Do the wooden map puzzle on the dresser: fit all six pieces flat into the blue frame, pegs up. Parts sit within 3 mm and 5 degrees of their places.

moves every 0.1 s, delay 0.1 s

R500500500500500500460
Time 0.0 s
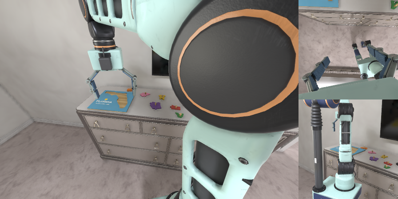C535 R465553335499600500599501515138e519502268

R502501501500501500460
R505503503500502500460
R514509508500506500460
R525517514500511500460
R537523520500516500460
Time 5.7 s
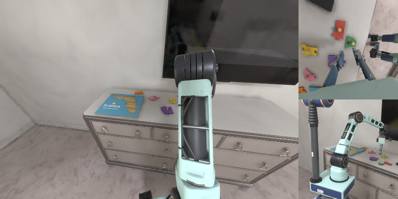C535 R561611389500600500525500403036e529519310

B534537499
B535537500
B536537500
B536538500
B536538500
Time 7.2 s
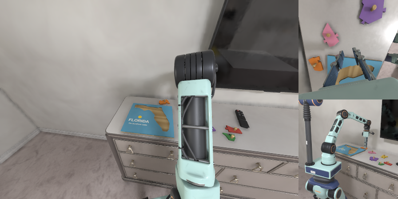C535 R561611389500600500525500403036e529519311

B509509500
B506505500
hold
hold
hold
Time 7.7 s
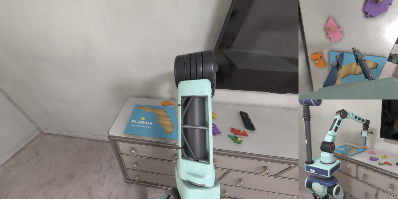C535 R561611389500600500525500403036e529519310

hold
R500500500
R503500498
R508500494
R520501486
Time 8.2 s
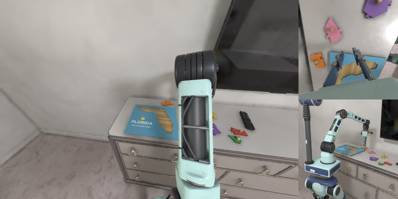C535 R562611388500600500525500403036e529519310

R532502478
R541502471
R546502467
R547502466
R547502466
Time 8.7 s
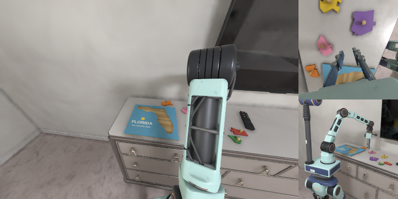C535 R583612374500600501525501403036e535515305

R548503466
R548502467
R548502466
R549503465
R548503466
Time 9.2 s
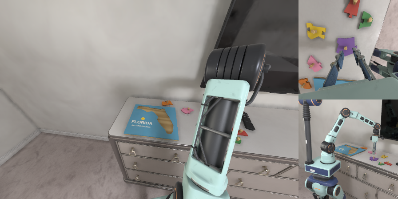C535 R609614355500600501525501403036e546514301

R548503466
R547503467
R544503469
R535505475
R526508482
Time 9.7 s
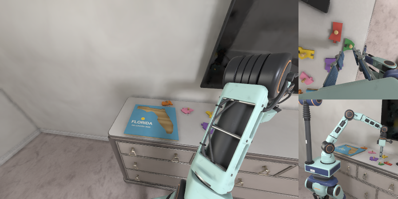C535 R635615337500600500525500403036e559518300

R515511490
R507511495
R502508498
R501504499500500500500
R500501500
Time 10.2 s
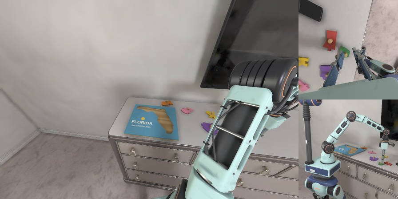C535 R641620333500600500525500403036e565521301

hold
hold
R498500501
R496500503
R491500505
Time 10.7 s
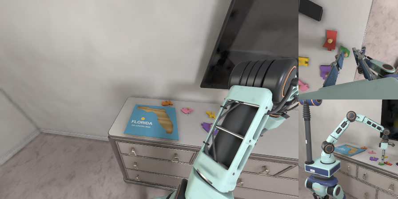C535 R640620333500600500525500403036e564521301

R488501506
R490504506
R494507504
R498511502
R499513500
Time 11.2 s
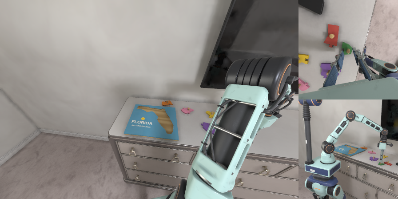C535 R636623336500600500525500403036e562520301

R500510500
R500505500
hold
hold
R500500500
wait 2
R500500500500500500464
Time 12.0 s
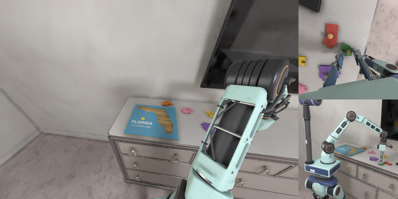C535 R636626336500600500525500403035e563521302

hold
hold
hold
hold
hold
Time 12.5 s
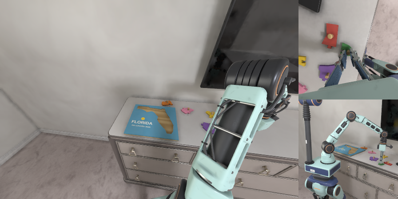C535 R636626336500600500525500403014e563521302

R500497500
R500492500
R498483500
R495474501
R483474502500499500500
R467483505500498500500
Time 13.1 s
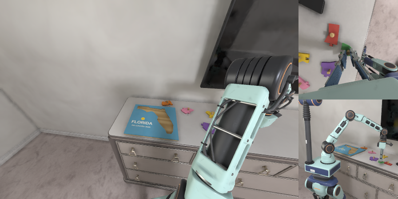C535 R634619336500600500525501403014e560519300

R453493507499498500500
R443497509499497501500
R439499509499497501500
R437500509500497501500
R437500509500497501500
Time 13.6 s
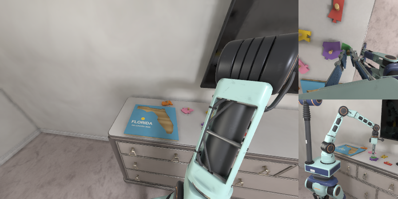C535 R605614341500600500530500405014e542508288

R438500508500498501500
R439500509500498501500
R437500509499497501500
R437500509499497501500
R438500509500497501500
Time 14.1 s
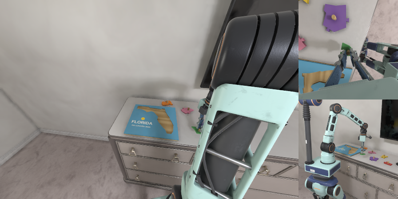C535 R574615345500600500534500406014e534504279

R438499509500497501500
R441500508500497501500
R448500507
R460500506500498501500
R473502504
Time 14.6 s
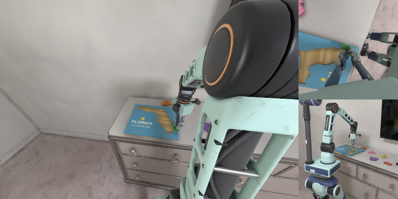C535 R541615350500600500539500408014e529503274

R485506502
R494509501
R499510500
R500509500
R500505500
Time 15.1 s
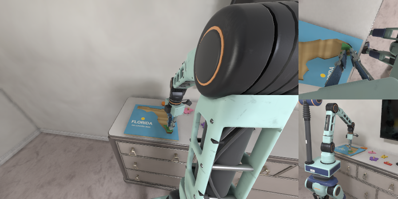C535 R533618351499600500540500408014e527503276

R500502500
hold
hold
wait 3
R501501501
R501502502501500500500
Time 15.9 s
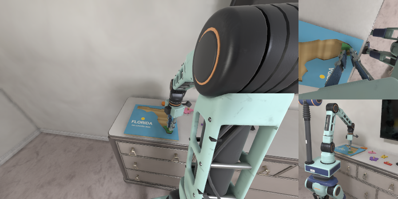C535 R533619351499600500540500408014e527503277

R501502502
R500502501
R500503500
R500504500
R500505500
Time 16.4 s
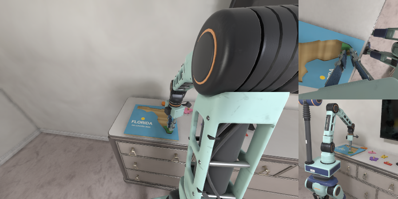C535 R533621351499600501540501408014e527503278

R500506500
R500505500
R500505500
R500505500
R500504500
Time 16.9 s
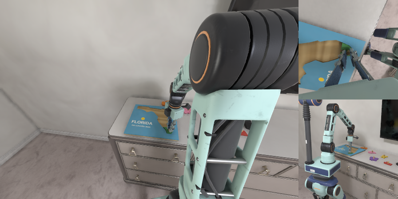C535 R533624352499600501540501408014e526504279

R500503500
hold
hold
R500500500
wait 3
R500500500500500500522
hold
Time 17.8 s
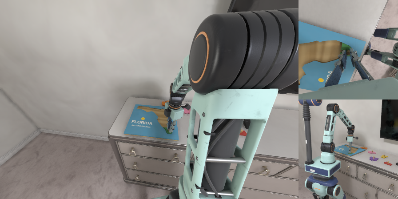C535 R533624352499600501540501408014e526504280

hold
hold
hold
hold
R500499500
R500495500
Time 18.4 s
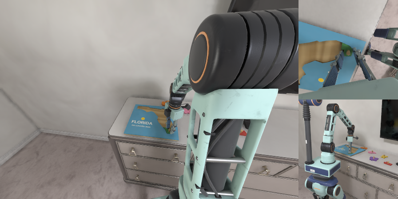C535 R533624352499600501540501408036e526504280

R502487500
R506478501500499501500
R514476502500497501500
R528485503500495500500
R543494505500492500500
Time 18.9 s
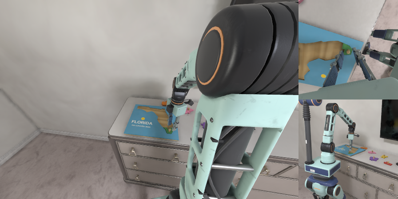C535 R537616352499600501542502409036e528503276

R554500506499490500500
R560502506499489499500
R562502507500489499500
R562502507500488499500
R561502507500488499500
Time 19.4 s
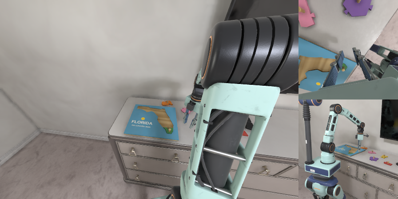C535 R566615355499600500558501419036e533505284

R560502507501489499500
R557502506501490499500
R552502506500490499500
R542506505500492499500
R530509503501494499500
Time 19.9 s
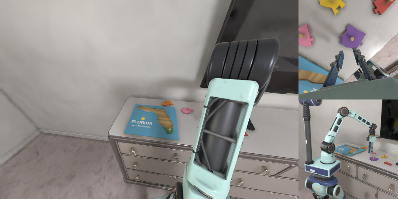C535 R600616359499600500575500434036e547514300

R515510501
R506509501500499499500
R502507501
R501503500
hold
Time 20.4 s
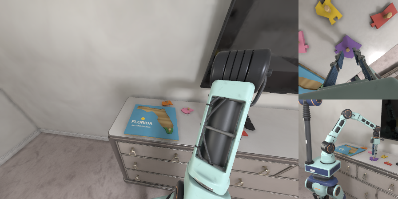C535 R607621359500600500578500437036e550516302

R500500500
hold
hold
R500503501
R500506502
R500509503
